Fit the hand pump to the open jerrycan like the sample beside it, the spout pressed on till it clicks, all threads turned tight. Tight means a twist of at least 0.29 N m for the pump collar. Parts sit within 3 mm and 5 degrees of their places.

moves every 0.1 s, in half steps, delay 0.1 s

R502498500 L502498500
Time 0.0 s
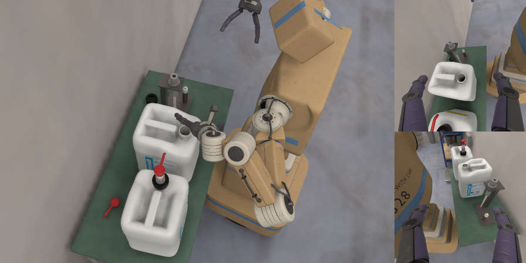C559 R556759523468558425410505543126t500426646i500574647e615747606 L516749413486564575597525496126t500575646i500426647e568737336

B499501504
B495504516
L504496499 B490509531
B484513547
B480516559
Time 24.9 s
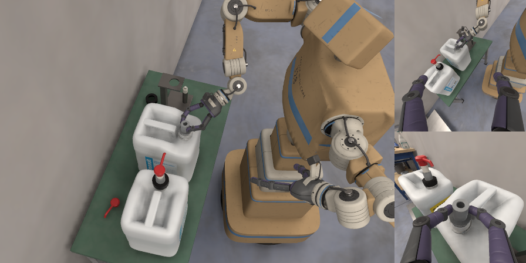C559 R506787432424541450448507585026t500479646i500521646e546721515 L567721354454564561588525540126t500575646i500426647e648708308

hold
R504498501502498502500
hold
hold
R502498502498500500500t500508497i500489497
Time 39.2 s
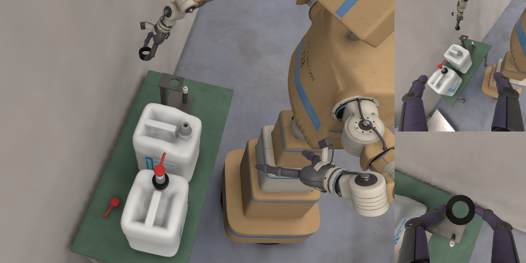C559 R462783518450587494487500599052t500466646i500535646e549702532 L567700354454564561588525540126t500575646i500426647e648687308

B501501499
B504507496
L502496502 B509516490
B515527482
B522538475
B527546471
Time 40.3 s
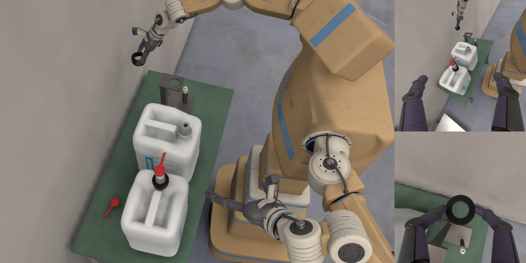C559 R454783509450587501502500600052t500466646i500535646e542702510 L534700332464564567593525526126t500575646i500426647e607687274

B529550468
B524541474
B518532480
B512521486
B505509494
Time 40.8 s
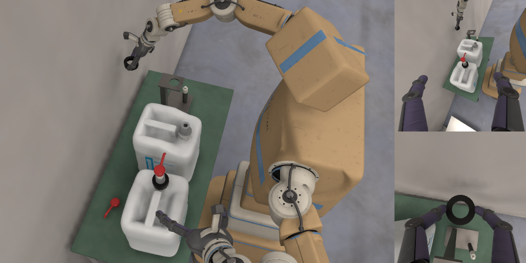C559 R448783503450587506512500599052t500466646i500535646e536702496 L509700318471564571595525517126t500575646i500426647e576687254

hold
L507496505
hold
hold
hold
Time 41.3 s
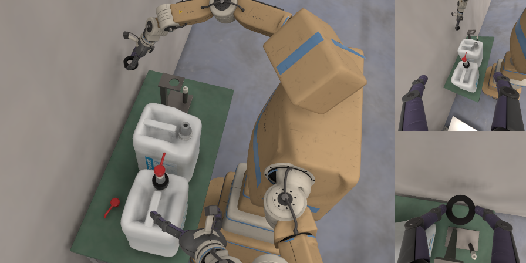C559 R448783504450586507513500599052t500466646i500535646e535702494 L507700318471564571595525516126t500575646i500426647e573687252

hold
hold
R515492476500494500500
R525486446500488500500
R536482421500482500500
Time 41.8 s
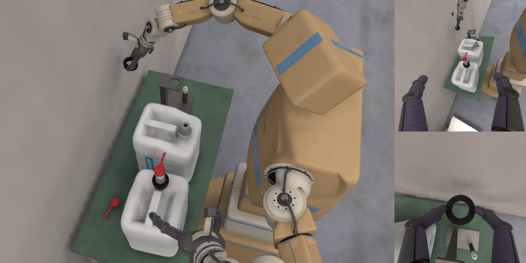C559 R448783501450587506512500599052t500466646i500535646e535701495 L507700318471564571596525516126t500575646i500426647e573687252

R544480405500476500500
R551478394500472498500
R553478398500472498500
R557480398498472498500 L502498502
R560482403498472498500
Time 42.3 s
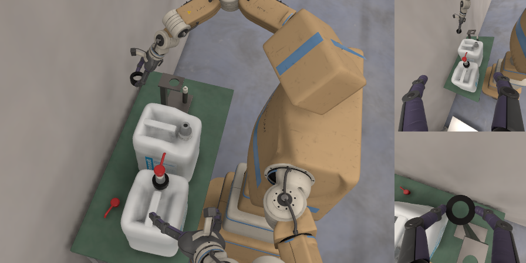C559 R459778477450587497491499600052t500466646i500535646e539692501 L507700318471564571596525516126t500575646i500426647e573687252

R566484405500470498500
R570482406500466498500
R577484409500466498500
R580486415500466498500
R588488420499464496500
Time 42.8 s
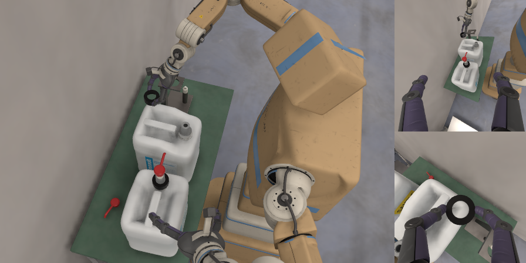C559 R475774453453587484465499594052t500466646i500535646e540687501 L507700318471564571596525516126t500575646i500426647e573687252

R589490428497464496500
R594492435498464498500e501486496
R592494446500466498500
R575496460500474498500
R553498475500482498500
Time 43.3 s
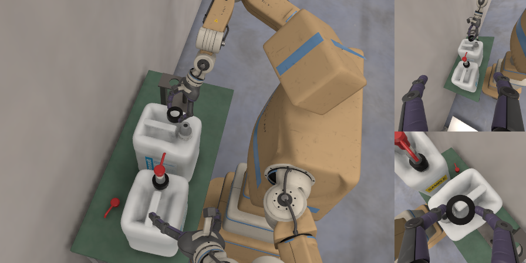C559 R498772434461587471439499579052t500466646i500535646e541683500 L507700318471564571596525516126t500575646i500426647e573687252

R529500488500490498500
hold
hold
hold
R504514503498500500500
